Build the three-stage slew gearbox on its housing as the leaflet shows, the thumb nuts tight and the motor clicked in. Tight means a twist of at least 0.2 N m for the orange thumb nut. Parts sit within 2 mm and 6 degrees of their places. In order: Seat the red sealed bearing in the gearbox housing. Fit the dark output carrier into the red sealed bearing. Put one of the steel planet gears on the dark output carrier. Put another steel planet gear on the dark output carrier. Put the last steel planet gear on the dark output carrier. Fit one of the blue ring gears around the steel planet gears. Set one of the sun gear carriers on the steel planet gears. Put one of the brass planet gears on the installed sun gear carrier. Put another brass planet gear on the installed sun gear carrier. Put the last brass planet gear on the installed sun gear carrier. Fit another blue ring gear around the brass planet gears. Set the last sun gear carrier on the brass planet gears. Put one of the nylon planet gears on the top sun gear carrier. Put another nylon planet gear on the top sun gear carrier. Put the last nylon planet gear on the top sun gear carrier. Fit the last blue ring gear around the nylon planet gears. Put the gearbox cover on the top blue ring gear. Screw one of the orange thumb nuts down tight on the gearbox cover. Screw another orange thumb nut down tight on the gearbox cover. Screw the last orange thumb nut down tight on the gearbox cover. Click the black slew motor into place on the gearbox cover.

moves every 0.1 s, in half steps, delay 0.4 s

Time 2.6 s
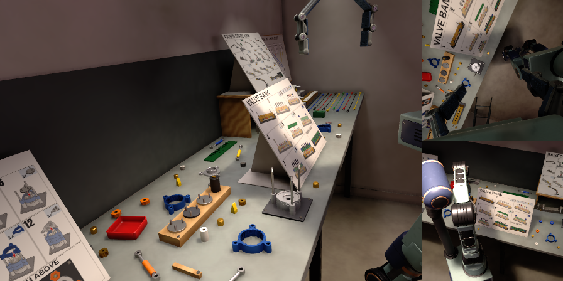C518 R569509418500600500599500514138e654426411

hold
R503504508
R510510521500500500460
R517518544500500500460
R525526565500500500460
R531534582500500500460
R536538591500500500460
R537538595502500500460
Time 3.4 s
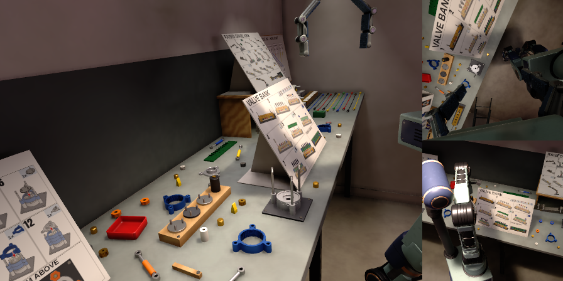C518 R570511421501600500599500514137e655426411

R537540595502500500460
R537540595502500498460
R537540595502500498473
R537540597
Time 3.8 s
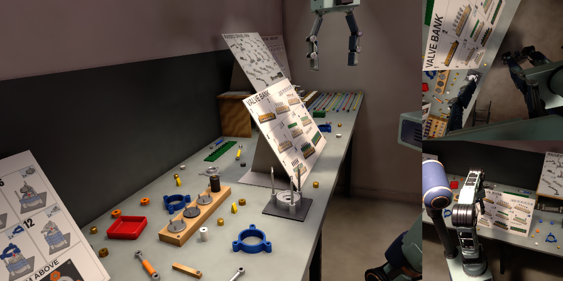C518 R577518439500600499599500514086e656426411

R537540597
R537540597
R537540595
R537540595
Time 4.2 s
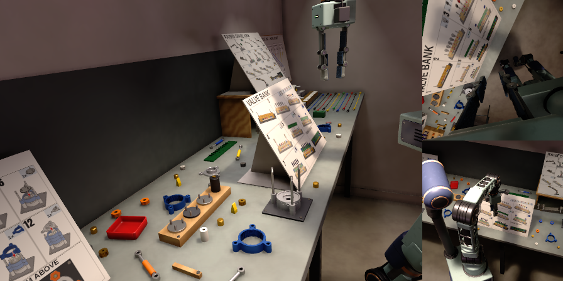C518 R585527460501600499599500515037e652426413

R537540595
R535540595e449516544
R535540595e448522550
R535540595502498500500e453526557
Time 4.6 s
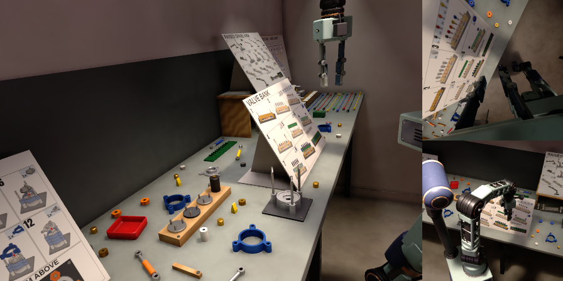C518 R593536480500600499599500515037e644427419

R538540593
R537542595
R536540593
R536540593
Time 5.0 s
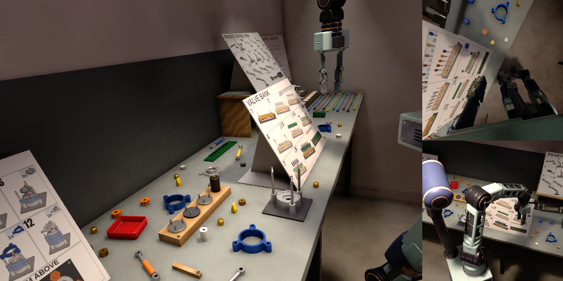C518 R601544500500600499599500515037e632431430

R538540593
R536540593
R535540595
R534540592
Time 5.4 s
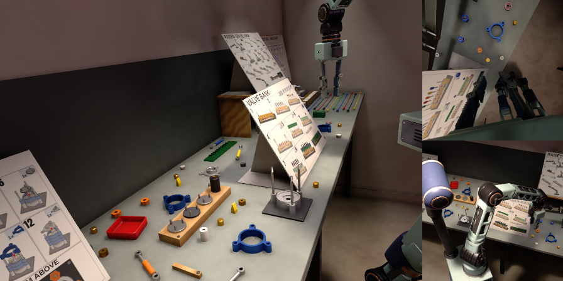C518 R609553521500600499599500515037e625438446

R535542595
R534542592
R534544592
R532550588
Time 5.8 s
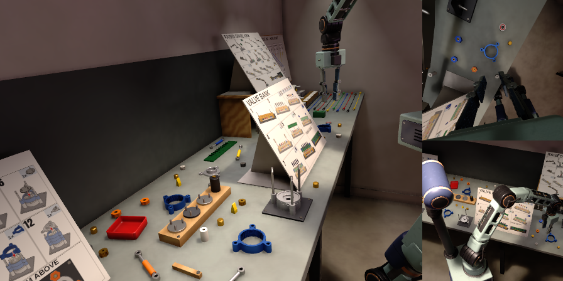C518 R617562541500600499599500515037e623449463

R531558584
R526564571
R516566550
R507556529
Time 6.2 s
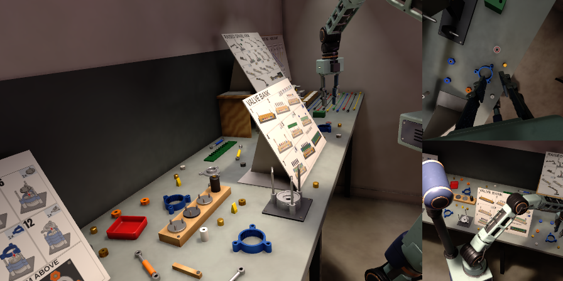C518 R625571561500600499599500515037e626465480

R501540512
R498524504
R498510500
R498504500
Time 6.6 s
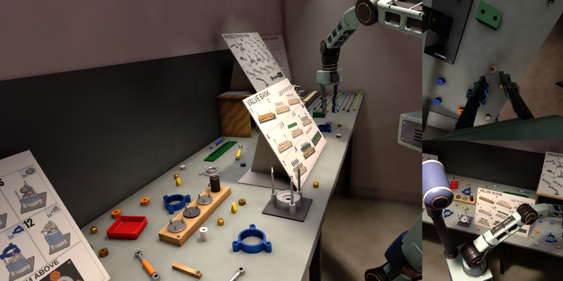C518 R630585574500600499599500515037e631484492

hold
hold
hold
hold
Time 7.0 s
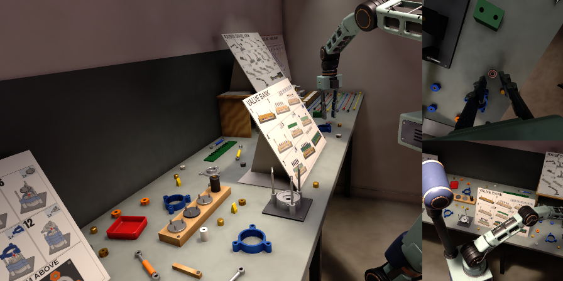C518 R630589575500600500599500515037e631488494

R502508504
R501518506
R502528504e495522506
R500528502
R498522502
R500514500
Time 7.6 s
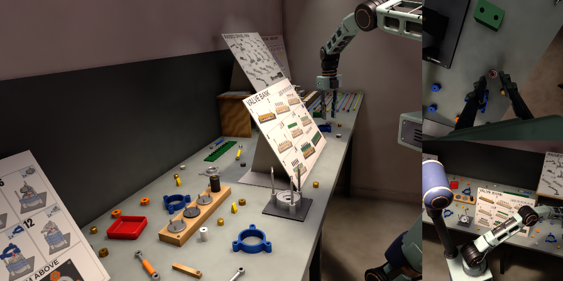C518 R630590576500600500599500515037e631489494

hold
hold
R500500500
R500500500500500500463
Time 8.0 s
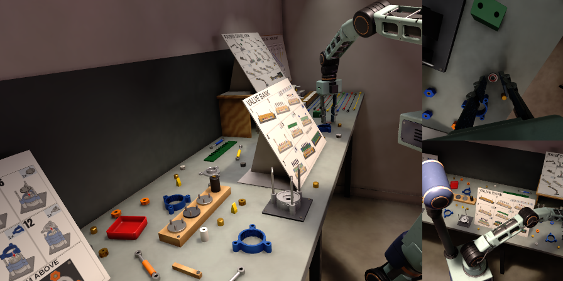C518 R630595576500600500599500515037e631493495

hold
R500500500
hold
hold
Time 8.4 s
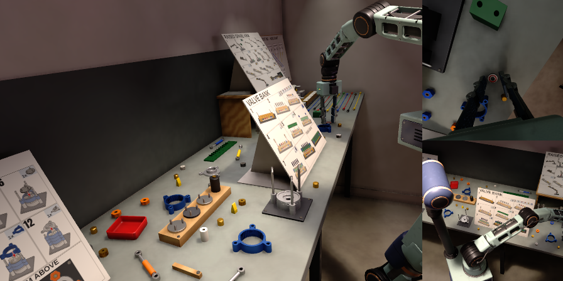C518 R630596576500600500599500515037e631493495

hold
hold
hold
R500486500
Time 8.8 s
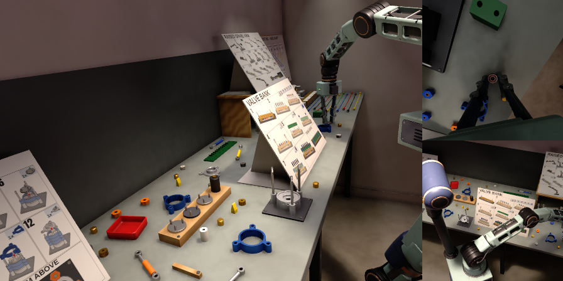C518 R630596576500600500599500515025e631494495

R500466500
R500438498
R501420494
R501406488
R503398478
R505398470
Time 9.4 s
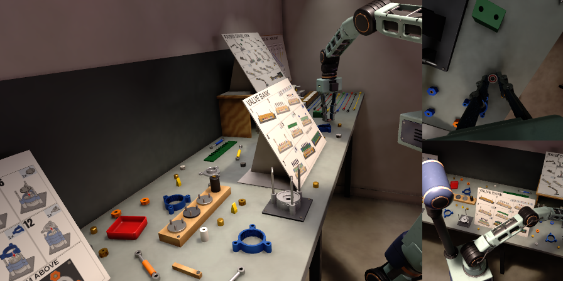C518 R630591576500600500599500515025e631491495

R506402464
R505402458
R505404456
R505404454e498438451
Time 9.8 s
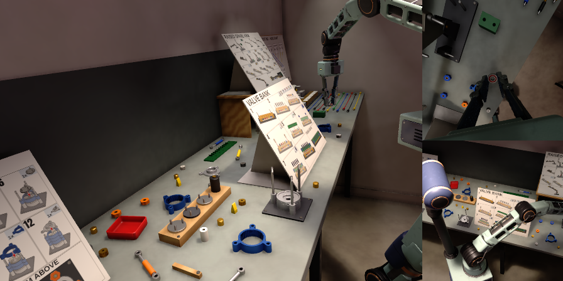C518 R631570573500600501599500515025e631478489

R505404452e500444450
R505402452e506446450
R507408455e507454453
R507420460
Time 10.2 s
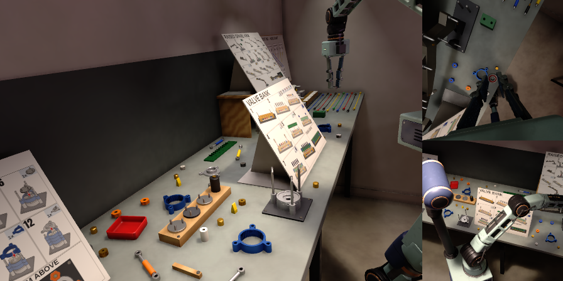C518 R632549564500600501599500515025e632462479

R504432468
R503450476
R502470486
R501488494
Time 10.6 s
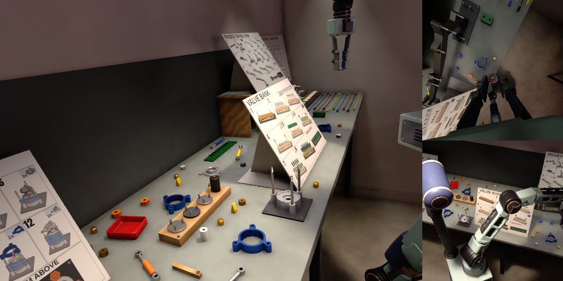C518 R633529554500600501599500515025e632450468

R500496498
R500500500
hold
hold
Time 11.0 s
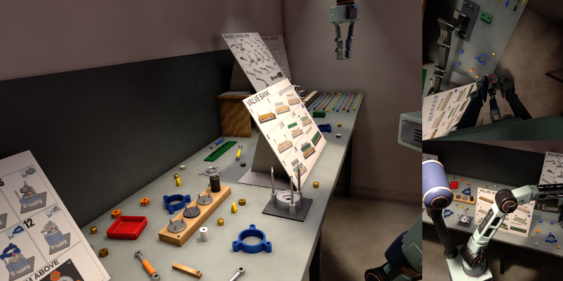C518 R634520549500600500599500515025e634445462

B499502502
B499505507
B498508512
B496512517
B495516522
B494519526
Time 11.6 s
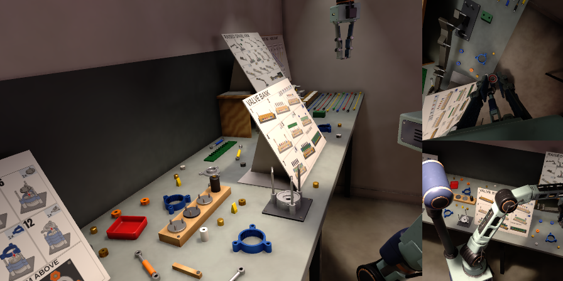C518 R633520549500600500599500516025e633445462

B493521530
B492525535
B491527538
B490530541
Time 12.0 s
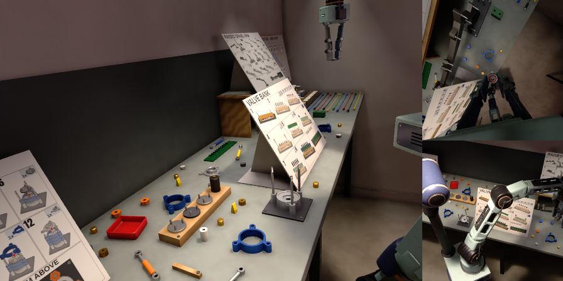C518 R619520545500600500598500521025e626445458

B489532545
B489533547
B488534549
B488536552
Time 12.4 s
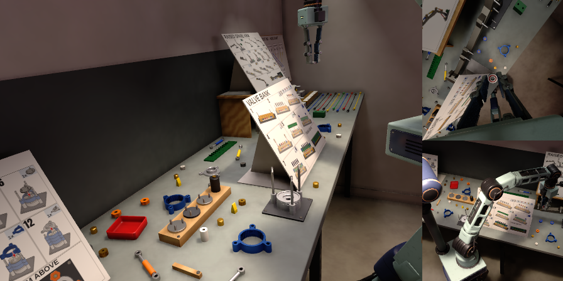C518 R594520535500600500595500531025e611445450

B487538553
B487538554
B487538554
B487539555
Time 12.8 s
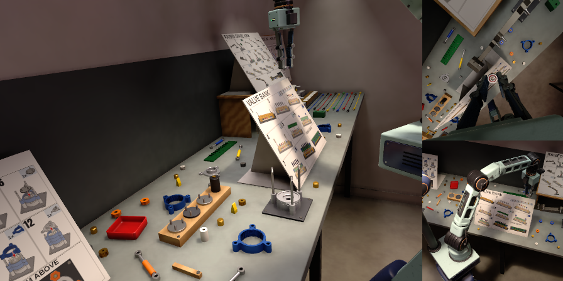C518 R562520517500600500589500545025e592445436

B487538553
B487538553
B487537553
B488535550
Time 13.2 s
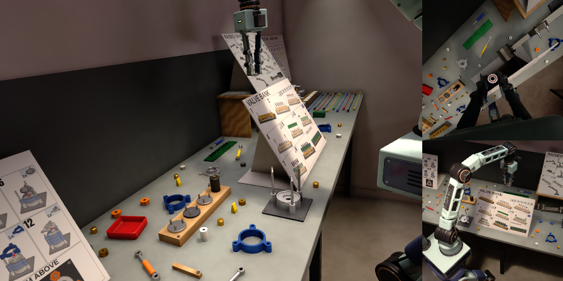C518 R530520492500600500581500559025e572445417

B488534548
B489532545
B490530542
B491528540
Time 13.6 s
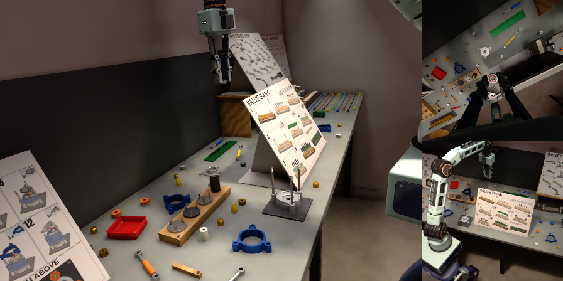C518 R502520462500600500570500571025e555445395

B492525536
B493523532
B494520527
B495516523
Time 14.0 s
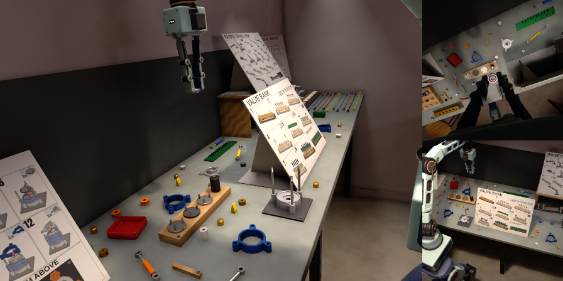C518 R483520435500600500560500580025e544445375

B496513518
B497509513
B498506509
hold
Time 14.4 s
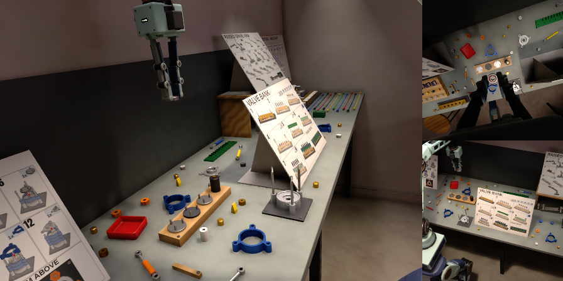C518 R472520414500600500553500585025e538445359

hold
hold
R514508500
R531516500
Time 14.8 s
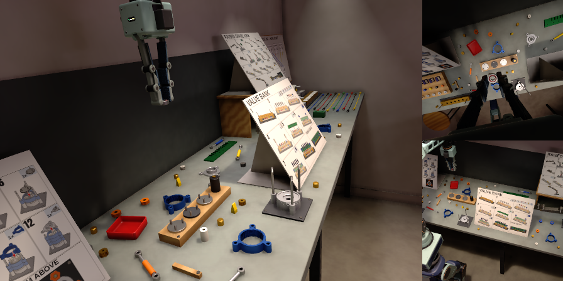C518 R468520406500600500550500587025e536445352

R553526502
R575538503
R589546503
R595548505
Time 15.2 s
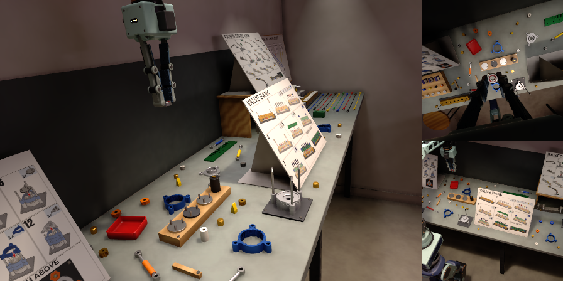C518 R470521406500600500550500587025e537444352

R596548503500502500500
R596550503
R599550504501502497500
R596550503
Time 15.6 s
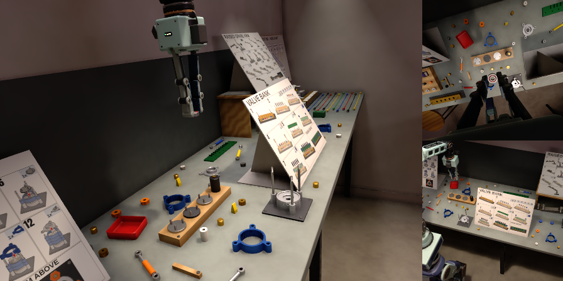C518 R487530407499600500550501587025e547438349

R596552503
R596554503500502500500
R592558504
R586562503
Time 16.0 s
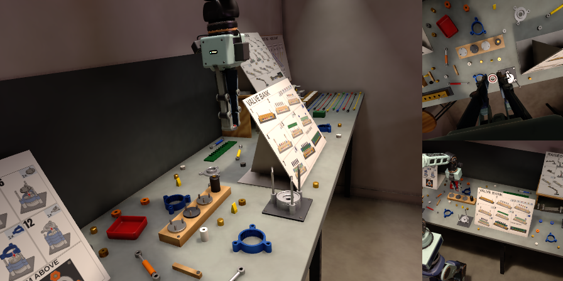C518 R507541407499600500551500586025e558432348

R568562503
R549560503
R527550502
R510534501
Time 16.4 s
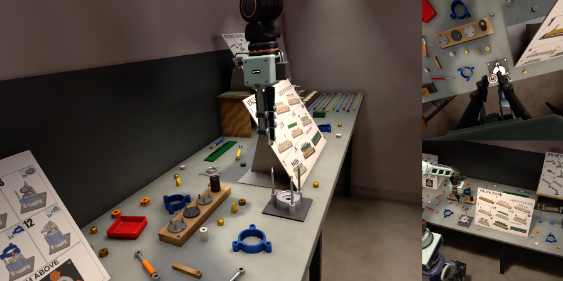C518 R528553408499600500551501586025e565430349

R500518500
R497508499
hold
hold
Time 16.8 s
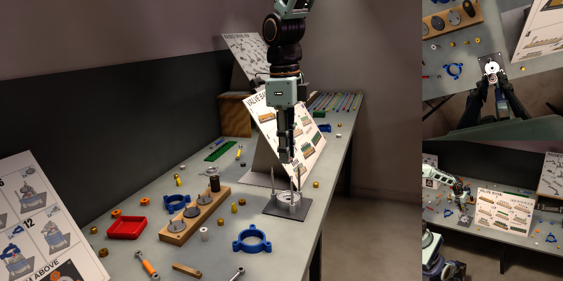C518 R537565408499600500552501586025e562432353

hold
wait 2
R500518500
R499536498499502498500e467516516
R499554498e458522524
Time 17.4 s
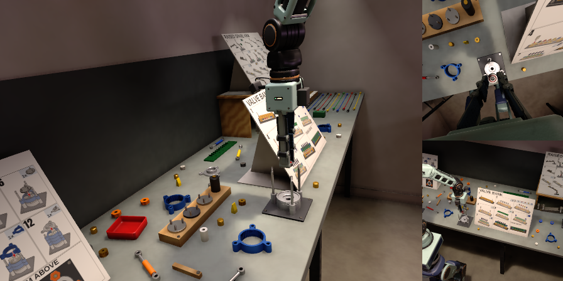C518 R536567408499600500551500586025e561433354

R499560498500500500500e461524532
R502560499e467526535
R502552499e473524533
R502542499
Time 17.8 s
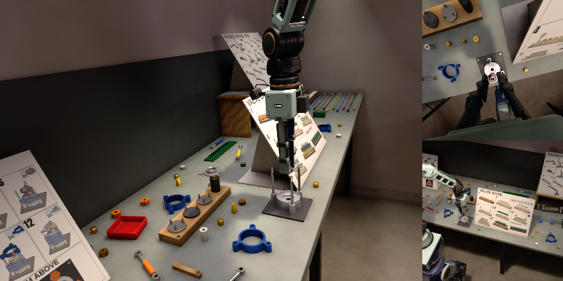C518 R536572408500600499552501585025e557434356

R500530500
R500522500
R500514500
R500508500
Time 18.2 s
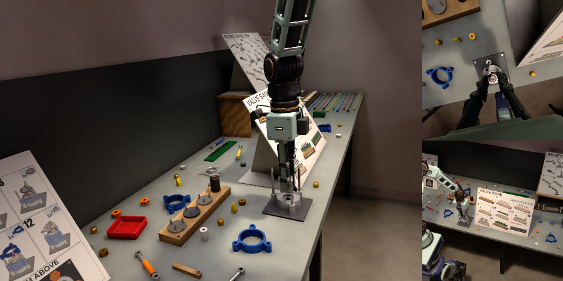C518 R536584408500600499552501585025e549440363

hold
hold
hold
R500498500500500500510
